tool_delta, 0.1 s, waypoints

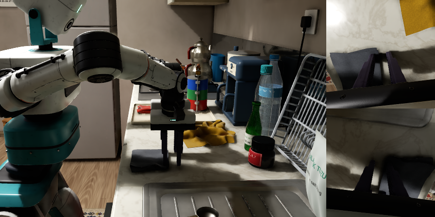R 29 425 841, 0 99 11, -100 1 -3, 30. L 24 424 938, -1 100 -7, 100 1 3, 30. Base. Camera 446, 0 29 96, 100 0 0

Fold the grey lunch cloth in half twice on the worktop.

R499500493500500500500 L499499494500500500500 B500500500
